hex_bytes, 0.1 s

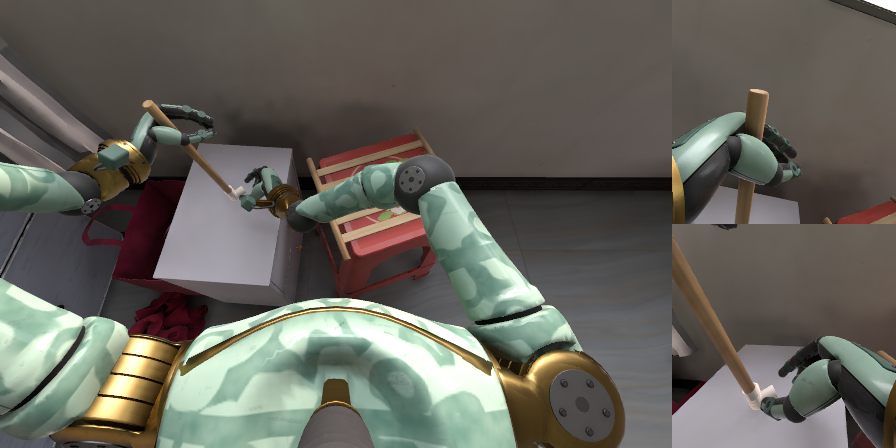R -196 506 308, -81 58 8, 10 0 99, 19, tips 13 17 104, 13 61 105, 5 36 62. L -213 342 326, 82 44 38, 34 16 -93, 6, tips 13 -30 105, 18 -48 105, 3 -48 105. Head 0 66. Camera 964, 0 92 40, 100 0 0

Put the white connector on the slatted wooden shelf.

808801854800800800C31800800800800800800800800800800800800800800800EC3800800800800800800800800800800800
